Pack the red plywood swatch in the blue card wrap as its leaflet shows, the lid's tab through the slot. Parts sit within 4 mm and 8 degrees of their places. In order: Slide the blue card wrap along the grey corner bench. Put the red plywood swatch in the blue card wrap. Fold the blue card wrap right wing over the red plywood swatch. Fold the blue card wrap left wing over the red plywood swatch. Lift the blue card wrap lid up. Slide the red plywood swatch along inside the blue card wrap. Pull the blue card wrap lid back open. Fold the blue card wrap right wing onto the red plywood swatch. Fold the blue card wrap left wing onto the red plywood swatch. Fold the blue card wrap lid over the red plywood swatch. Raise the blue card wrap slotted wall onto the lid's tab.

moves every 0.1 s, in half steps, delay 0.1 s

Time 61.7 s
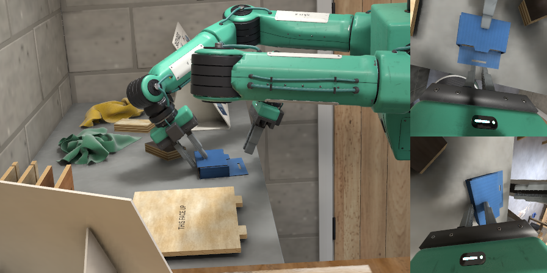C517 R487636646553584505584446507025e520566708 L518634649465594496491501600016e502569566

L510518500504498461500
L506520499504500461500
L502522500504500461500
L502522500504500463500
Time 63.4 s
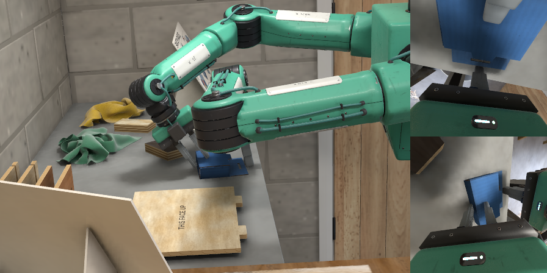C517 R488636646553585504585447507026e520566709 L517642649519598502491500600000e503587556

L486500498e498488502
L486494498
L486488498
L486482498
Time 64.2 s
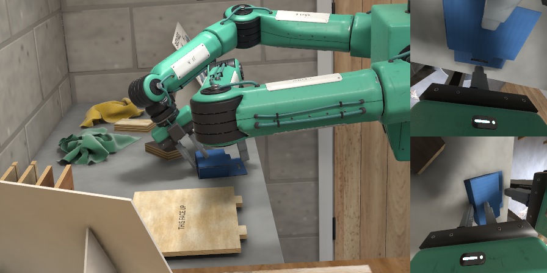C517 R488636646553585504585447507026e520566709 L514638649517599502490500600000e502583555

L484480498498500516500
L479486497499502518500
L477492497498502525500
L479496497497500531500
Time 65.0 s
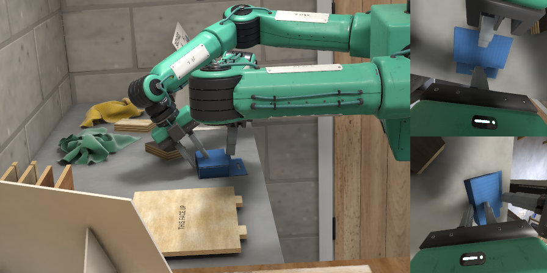C517 R488636646553585504584447507026e520566709 L506634648481598498491500600000e502573558

hold
hold
hold
L502500498500500502500
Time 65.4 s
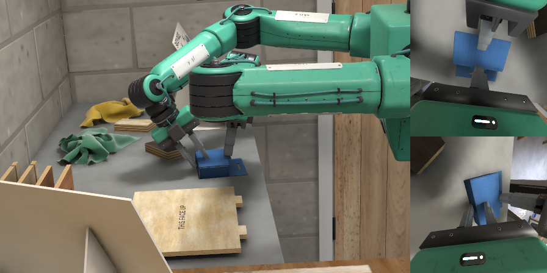C517 R488636646553585504584447507026e520566709 L505634648480598498490500600000e502573558

L504498499500500500500
L518496501500500490500
Re500510502 L535494503503500479500e500510498
L557498505502500475500e498516500
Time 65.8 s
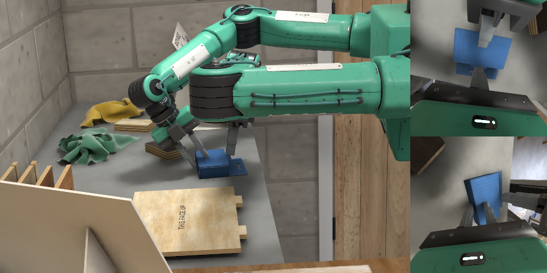C517 R488636646553585504584447507026e520566709 L508634648486599499490500600000e502574558

L570502505502500473500e499520504
L556520506502500473500e500536502
L531536503502500473500
L512540500504500473500
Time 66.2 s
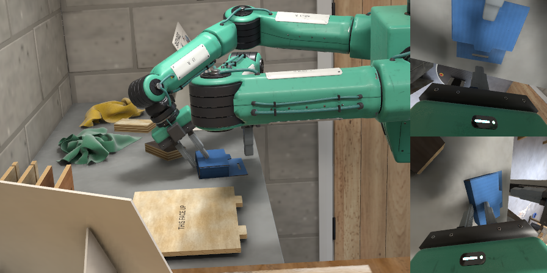C517 R488636646553585504584447507026e520566709 L519637650505600500491500600000e502580558

L504532499502500475500
L500522498502500484500
L498514500
L494508499
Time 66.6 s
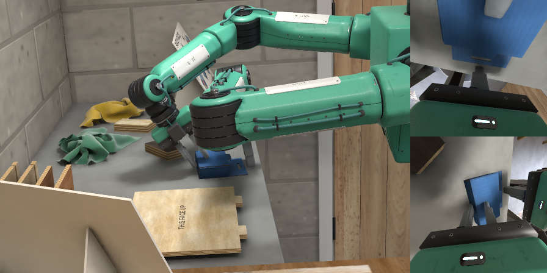C517 R488636646553585504584447507026e520566709 L519642649518598502491500600000e502586556

L488508498
L484510498
L480510499
hold
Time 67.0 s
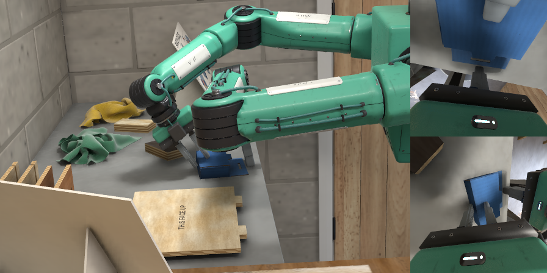C517 R489636646553585504584447507026e520567709 L518642649519598502491500600000e502587556

L486510498
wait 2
L490506498
L490502498
L490498498
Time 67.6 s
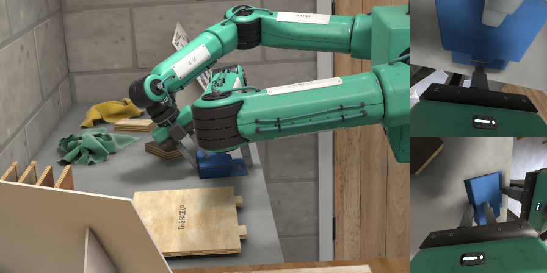C517 R489636646553585504584447507026e520567709 L517642649519598502491500600000e502587556

L490494498
L488488498
L488482498
L484478498499498506500
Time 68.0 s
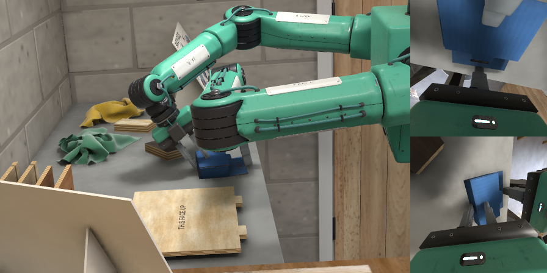C517 R488636646553585504584447507026e520566709 L517640649519598502491500600000e502586556

L479476497499498508500
L473476498500500510500
L480476499500500512500
L480480499498500516500
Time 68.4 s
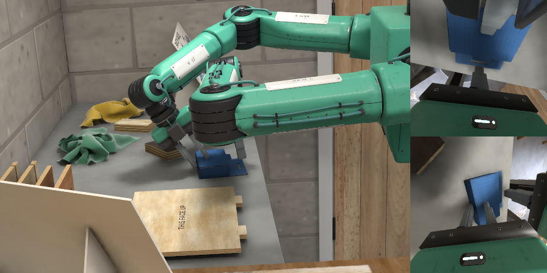C517 R488636646553585504584447507026e520566709 L512636649513599501490500600000e502582555

L479486497497500519500
L477492497498500525500
L479496497497500531500
L481500497497500535500
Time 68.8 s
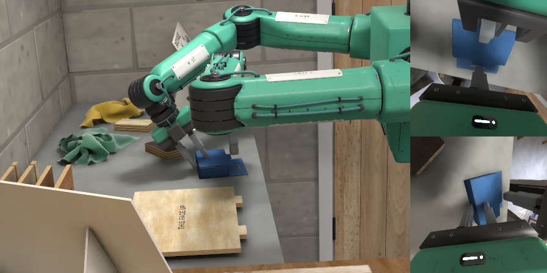C517 R488636646553585504584447507026e520566709 L508634648496600499490500600000e502577556

L484500498497500535500
L490500498497500523500
L494500499
L496500499500500502500e500496502
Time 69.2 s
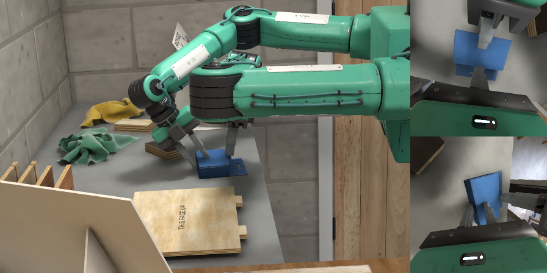C517 R488636646553585504584447507026e520566709 L505634648480598498490500600000e502573558

Le500496498
hold
hold
R504510501 L518498501499500508500
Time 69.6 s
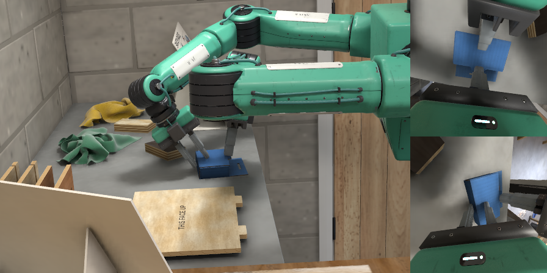C517 R488636646553585504584447507026e520566709 L505634648479598498490500600000e502572558

R504508501 L537496504498500514513
R510506500 L556496506497500519500
R521506503 L566498506499500518524
R533506503 L572496505499500518500
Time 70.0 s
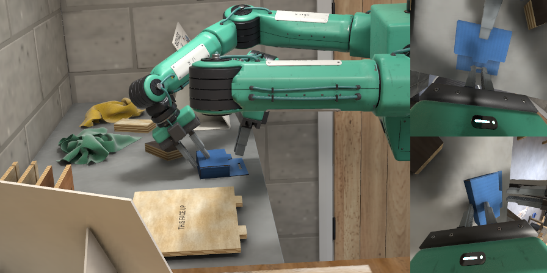C517 R490636646553585505584447507026e520565710 L515634649468595497490500600025e502570564

R541506504 L572496505499500518512e506484554
R547506503 L570498505497500519500
R549506505 L568502506497500517513
R545506503 L562518507498500516500
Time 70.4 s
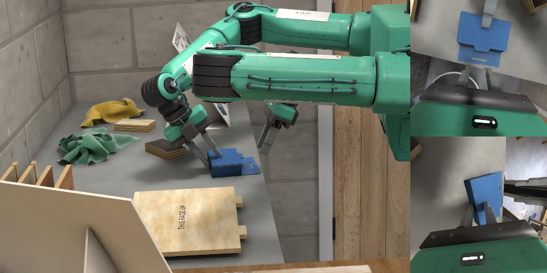C517 R498636647553585505584447507026e522564716 L529634650455589495490500600050e504568577

R539506502 L551536504499500518500
R531506501 L531548501499500518500
R522506501 L512550498498500516500
R514506500 L502544498498502510500e508516525
